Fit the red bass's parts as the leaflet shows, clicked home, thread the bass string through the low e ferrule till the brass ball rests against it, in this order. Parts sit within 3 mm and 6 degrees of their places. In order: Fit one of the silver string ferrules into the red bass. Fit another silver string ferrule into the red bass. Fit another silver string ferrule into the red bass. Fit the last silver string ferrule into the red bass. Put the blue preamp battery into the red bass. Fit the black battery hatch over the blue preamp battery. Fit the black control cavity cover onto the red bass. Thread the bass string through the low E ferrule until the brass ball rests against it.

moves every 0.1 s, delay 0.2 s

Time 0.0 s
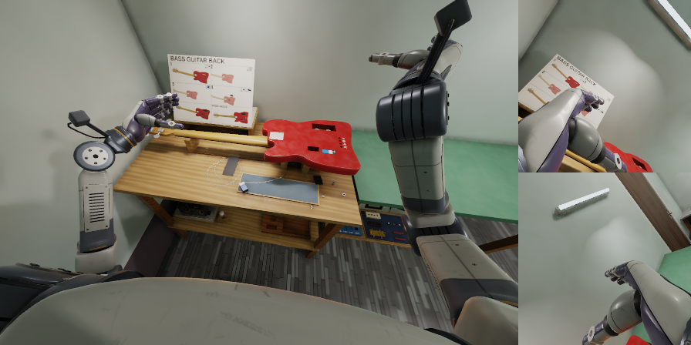C552 R577537355494509599598480507096t515488623i521606624m504606625r487607622l472604602e600604284 L442575362593511535532523408096t515512623i521394624m504394625r487393622l472396602e405630259 E509552

hold
B500497498
B500488493
B500476486
B500464479
B501453473
B502445469
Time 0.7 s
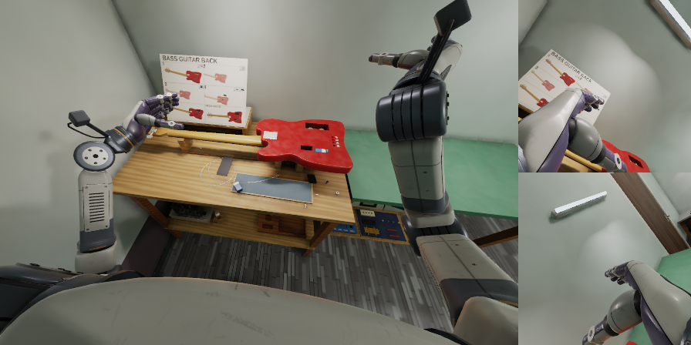C552 R577536355495510599598480507096t515488623i521606624m504606625r487607622l472604602e602604284 L443576362593510535532523408096t515512623i521394624m504394625r487393622l472396602e406630259 E509552

B504439465
B506436462
B507435462
B509436462
B510440464
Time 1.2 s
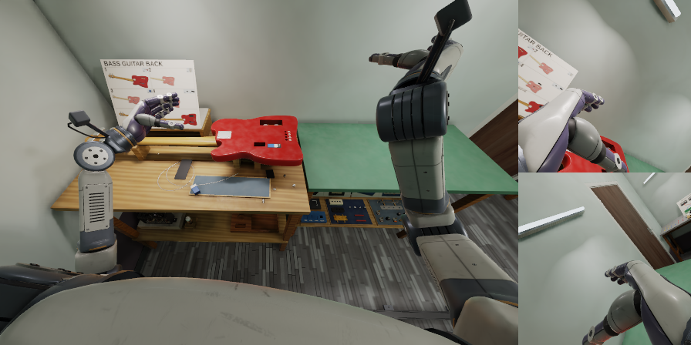C552 R577537355494510599598480507096t515488623i521606624m504606625r487607622l472604602e600604284 L442575362593511535532523408096t515512623i521394624m504394625r487393622l472396602e405630259 E509552

B510447468
B510455474
B509465479
B507476485
B504488492
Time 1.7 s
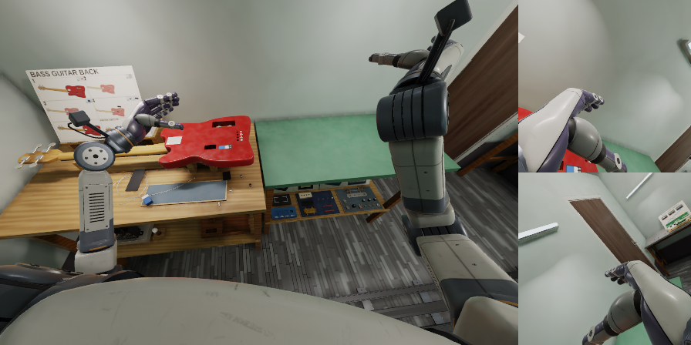C552 R577537355494509599598480508096t515488623i521606624m504606625r487607622l472604602e599604284 L442575362593511535532524408096t515512623i521394624m504394625r487393622l472396602e404630259 E509552

hold
hold
hold
hold
hold
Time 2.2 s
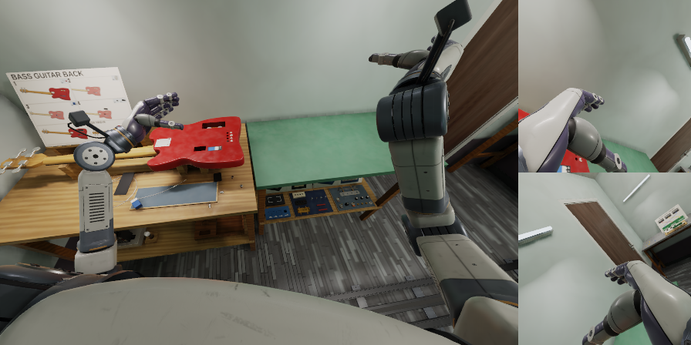C552 R577537355494509599598480507096t515488623i521606624m504606625r487607622l472604602e601604285 L443575362593511535532523408096t515512623i521394624m504394625r487393622l472396602e406630259 E509552

B500500500 E503500
E520501
E545503
E564504
E564504
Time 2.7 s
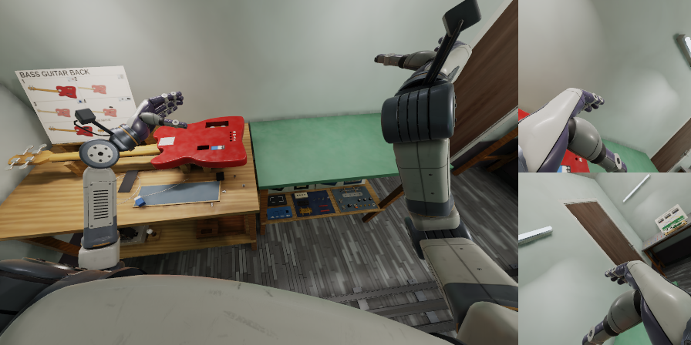C553 R586537350501509600598480501096t515488623i521606624m504606625r487607622l472604602e604604277 L452575366595511528525523406096t515512623i521394624m504394625r487393622l472396602e407630266 E513552

E544503
hold
hold
hold
hold
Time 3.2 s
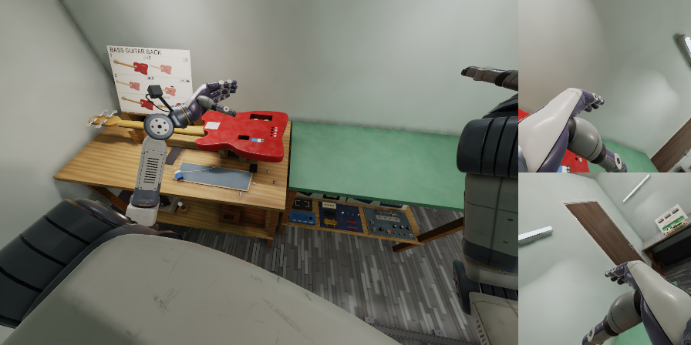C553 R610536328524509597596480479096t515488623i521606624m504606625r487607622l472604602e611604254 L483575374599511506504524403096t515512623i521394624m504394625r487393622l472396602e417629286 E526553

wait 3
Li499500500m500508500r500503501
Li497500500m500530494r500525500l501510505
Li495500500m501553474r501555484l504540505
Li495500500m502550454r502558458l507562483
Lm502529458r502537446l506551456
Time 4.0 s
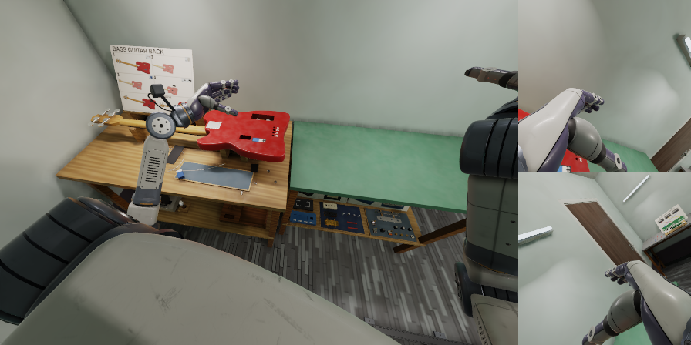C553 R610536328524510597596480478096t515488623i521606624m504606625r487607622l472604602e611604253 L483575374599511506503523403092t515512623i519394624m504416622r487410623l472402606e417629286 E526553

Lr501512463l503523457
Lr501501485l500502474
Lm500500498l500500494
Lm500500499r500500499l501500498
Lr500500499l501500498
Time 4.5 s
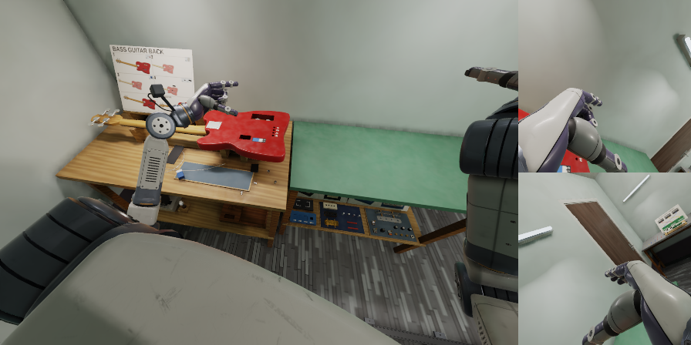C553 R610536328524510597596480478096t515488623i521606624m504606625r487607622l472604602e611604253 L483575374599511506503523403072t515512623i515395624m506456575r490460567l478461562e417629286 E526553

Ll501500498
Ll500500499
Ri499500500m500496500 Ll500499499
Ri497500500m500476497r500484501l500495502
Ri496500500m501450480r500456492l502471507
Ri495500500m502446456r502438465l506442491
Rm502467457r503453448l507442463
Rm501488475r502480458l504468455
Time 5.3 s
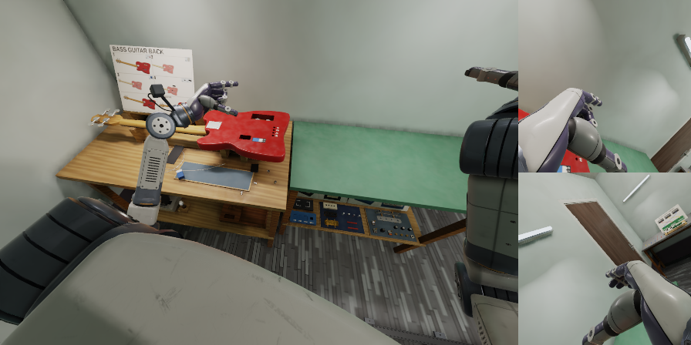C553 R610536328524510597596480478082t515488623i518605624m505566613r487573618l473584608e611604253 L483575374599511506503524403072t515512623i515395624m506456575r490460566l479461559e417629286 E526553

Rr501497481l501493468
Rm500499495l500500490
Rr500501496l501501495
hold
Rr500500498
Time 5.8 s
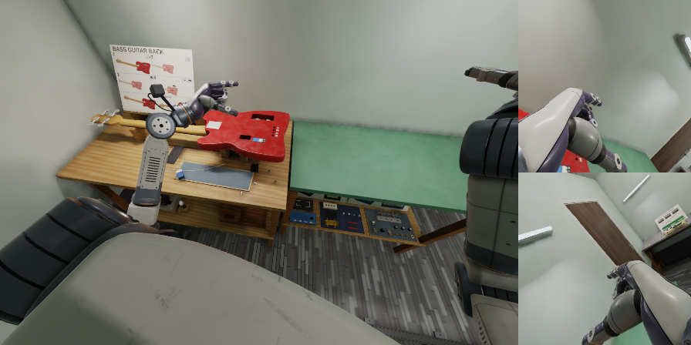C553 R610536328524510597596480478072t515488623i515605624m506544576r490539569l479538562e611604253 L483575374599511506503524403072t515512623i515395624m506456575r490460566l479461559e417629286 E526553

Rr500500499
R500503500e500503500 L500503500e500503500
R500509500e500509500 L500509500e500509500
R500514500e500514500 L500514500e500514500
R500514500e500514500 L500514500e500514500
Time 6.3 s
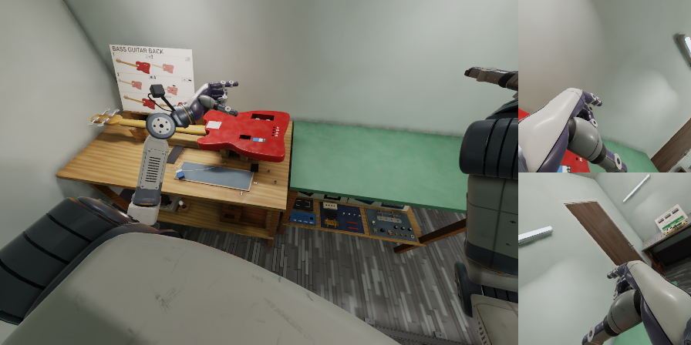C553 R610537328524509597596480478072t515488623i515605624m506544575r490540566l479539559e611604253 L483575374599511506503524403072t515512623i515395624m506456575r490460566l479461559e417629286 E526553

hold
hold
hold
hold
hold
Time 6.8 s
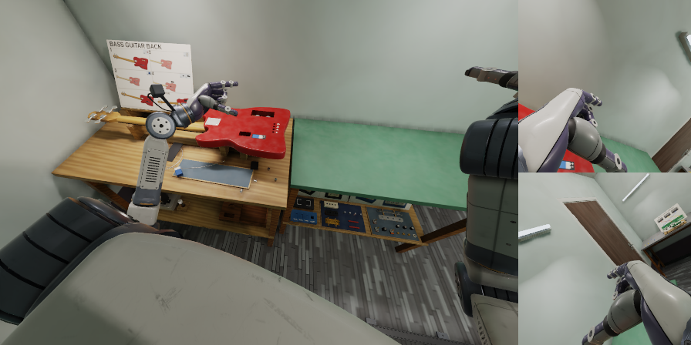C553 R610536328524509597596480478072t515488623i515605624m506544575r490540566l479539559e611604253 L483575374599511506503524403072t515512623i515395624m506456575r490460566l479461559e417629286 E526553

hold
hold
hold
L500500500
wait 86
R492510508499497500500t500509502i500485502
R484521515499493501500t500512502i500483502
R478531522498487502500t500513501i500485501
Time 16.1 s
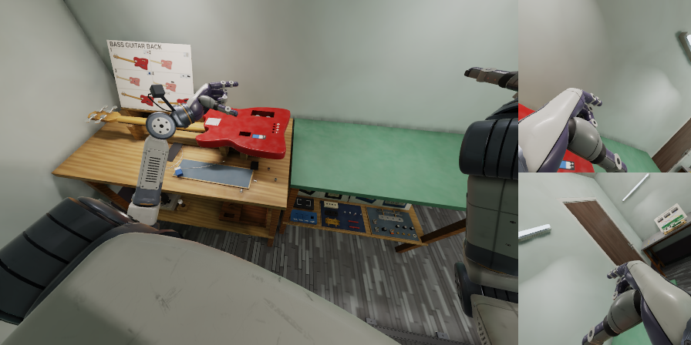C553 R609538329523510597596480480068t515490624i515602625m506544575r490540566l479539559e611605253 L483575374599511506503524403072t515512623i515395624m506456575r490460566l479461559e417629286 E526553

R476534524497483503500t500510500i500489500e495517484
R477535524496481502500t500509500i500489500e499515481
R479533522497481502500t500510500i500489500e501512481 L501502500t500495502i500510502
R480532521497481502500t500510500i500489500e502510481 L505511499500497503500t500488501i500517498
R480531521496481502500t500509500i500487500e504506481 L509523498500495507500i500516497
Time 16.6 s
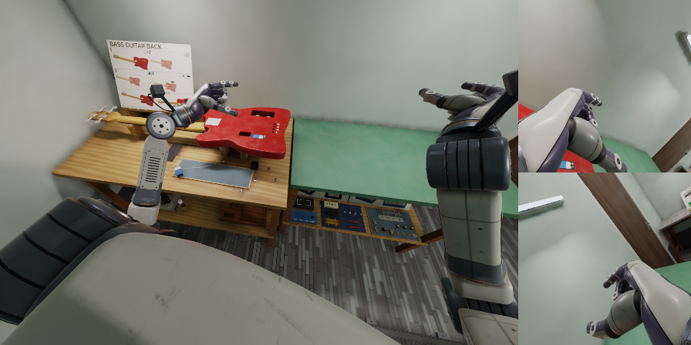C553 R597554340496515599598483507038t515508625i515579626m506544575r490540566l479539559e608612246 L483575374599511506503524403070t515511623i515397624m506456575r490460566l479461559e417629286 E526553

R480530520496480501500t500509500i500492500 L513531497500492512500t500489499i500513488
R481529519496480501500t500509500i500493500 L515534497500490515500t500490494i501512485
R482530519495480501500t500511499 L516533497499489516500t500488487i501510488
R483529519495481501500t500504499i500494499 L516531497498488516500t500489484i501509494
R483528520495481500500t501516496i502483495m500500498r500500498l500500498 L516528498498488516500t501489488i501509499
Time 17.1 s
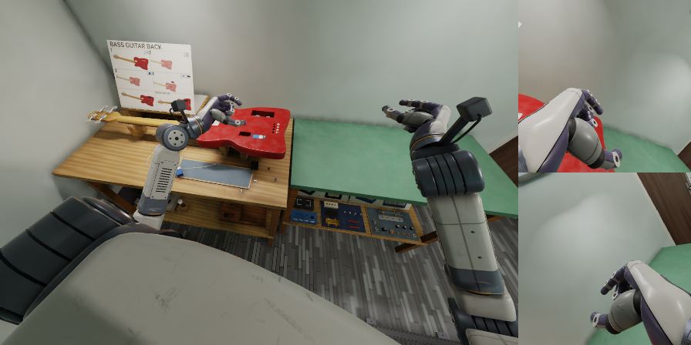C553 R586569350464521591591487539017t515523625i515566626m506544574r490540566l479539559e610614239 L489590373593530519512525404036t516491619i516423609m506456575r490460566l479461559e420633280 E526553

R482528520496481500500t500503500i500496499m500500499r500500499l500499500e514488498 L516527497498489517500t501489494i501505500
R483527520496481499500t501513497i502490496m500500498r500500498l500500499e515484501 L515527495497489517500t501490498i500505500
R482528521496480499500t499497502i498510503m500500501r500500501l500500501e515481505 L514527493496488517500i500502499
R482527521496480499500 L512526491495488516500t500495498i501509496m500500498r500500498l500500499e525507492
R482528521496480499500t499494502 L511525488495488516500t500499500i500503500m500500499r500499500l500500501e516504494
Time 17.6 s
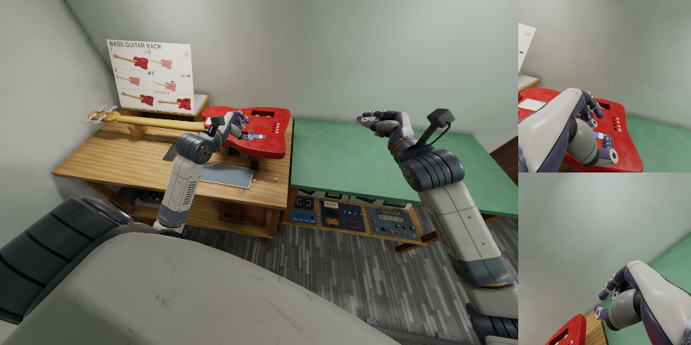C553 R576583359437527573573491567000t516535623i517554623m506544573r490540565l479539558e616609238 L496605372576555534524525406016t517475607i517432608m506456575r490460566l479461559e434638275 E526553

R482527521496481498500i500504500 L508524485494489515500t501499500r500500501l500500501e509502495
R481527521496481498500 L505523482493489515500t501498501m500500501r500500501e504501499
R484526519496483498500 L502520482494490513500t501494498i501506497m500500499r500500499l500500499e503501500
R488524518497486498500e503471525 L501516483494491512500t500499500i500499500m500500501r500500499l500500499e500500503
R488522517497487498500e491489525 L500515483494492511500e500499504
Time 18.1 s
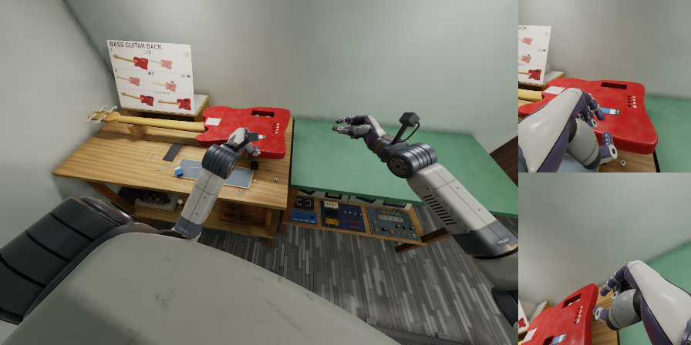C553 R565597368418533546547495588010t515529625i516564625m506544574r490540566l479539559e622593248 L499617364552575540536524410009t518471606i518437607m506457574r490460566l479461560e439639273 E526553

R485524519497486497500e479507527 L499515481493491511500r500500501e504500502
R482527521497484497500e468518530 L498517479493491511500e505501501
R479532523497483497500 L497519476492490512500e503500504
R477535524498483497500 L495522474490489513500e504501502
R478534521499486497500 L493524476491491511500
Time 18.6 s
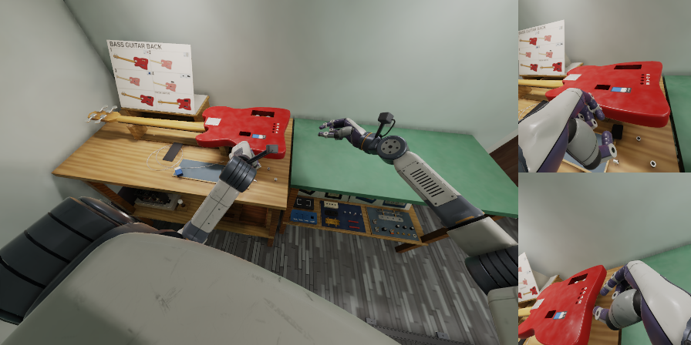C553 R557611377410538522524499597010t515529625i516565625m506544574r490540566l479539559e610596262 L497626354530587538546522414011t517471606i518435608m506457574r490460566l478461559e440639274 E526553

R482531517499490498500 L494524479492493508500
R490521509499494499500 L496517486495496505500
R496509504
R500502501500500499500 L500501499
hold
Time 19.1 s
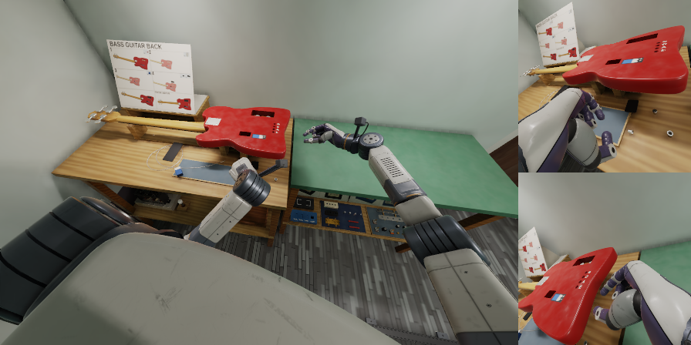C553 R550623384409540507507500600010t515529625i516565625m506544574r490540566l479539559e594598275 L494635345515594531552519417011t517471606i518435608m506457574r490460566l478461559e442640270 E526553

R501500500
hold
L501501500
L507505503502498498500
L514511506504495496500
L517513507508494493500e502501497
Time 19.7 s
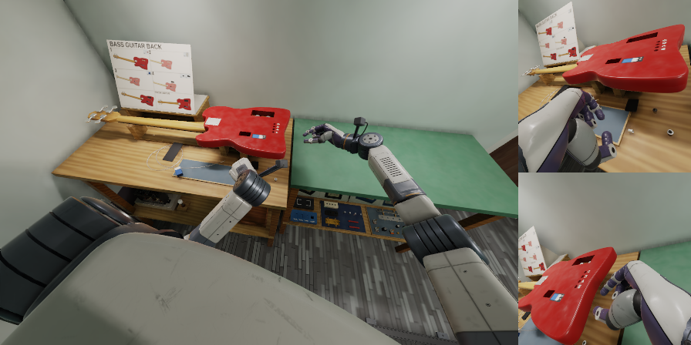C553 R550623384409541507508500600010t515529625i516565625m506544574r490540566l479539559e594598275 L494635345516594531552519417011t517471606i518435608m506457574r490460566l478461559e442640270 E526553

L516512506512494491500e491499500
L514511505514494489500e487498498
L514511505514494488500e490498498
L518513506510493487500e497499507
L522516509505492488500e506499519
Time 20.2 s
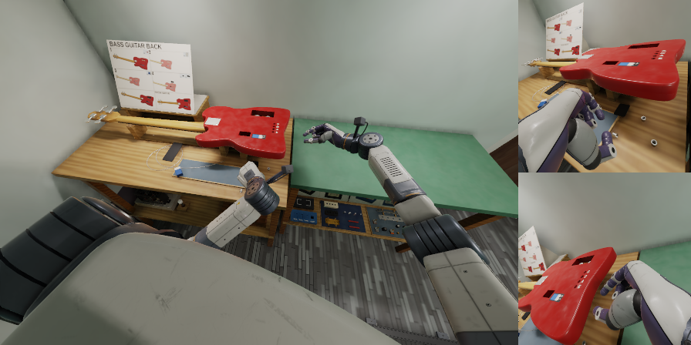C553 R550623384409541507508500600010t515529625i516565625m506544574r490540566l479539559e594598274 L502641349524584548563524426011t517471606i518435608m506457574r490460566l478461559e440640269 E526553

L522514512497492493500e521500522
L519511512488493500500e534500519
L516508509483494504500e540499517
L514507507482495506500
L512507507482496507500
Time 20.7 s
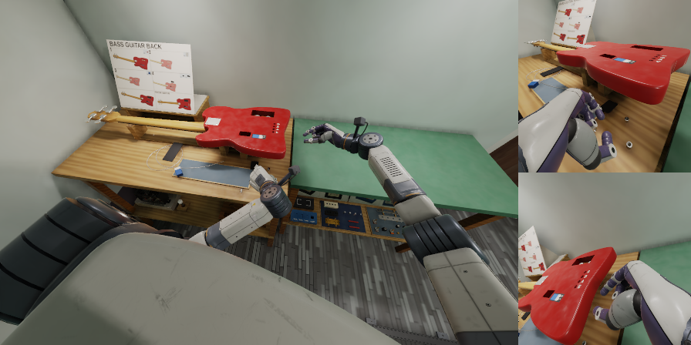C553 R550623384409541507508500600010t515529625i516565625m506544574r490540566l479539559e594598274 L512647354526583550575515435011t517471606i518435608m506457574r490460566l478461559e451640277 E526553

L511507508482496507500
L511508509482496507500
L511509509482496507500
L511511509485496506500e524488523
L509514510488496504500e515488525
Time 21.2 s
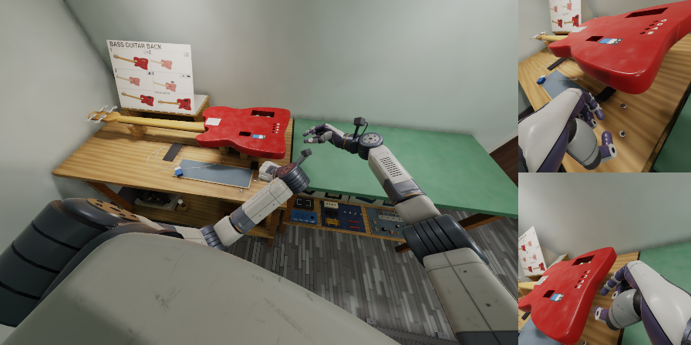C553 R550623384409541507508500600010t515529625i516565625m506544574r490540566l479539559e594598274 L518652357513596523579504438011t517471606i518435608m506457574r490460566l478461559e469636286 E526553

L505511507493497502500e507492518
L502505504497498501500
hold
hold
hold
